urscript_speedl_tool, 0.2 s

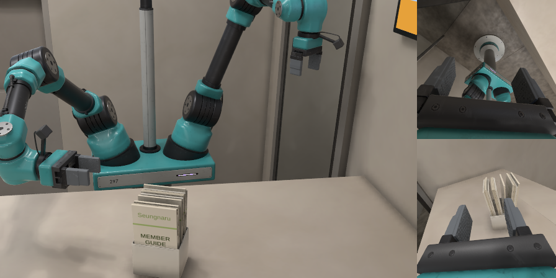R -267 519 1009, 98 0 -18, -18 0 -98, 55. L 321 394 1520, 0 100 1, -69 0 -73, 94. Camera 733, 1 39 92, 100 -2 0

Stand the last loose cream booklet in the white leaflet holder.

halt
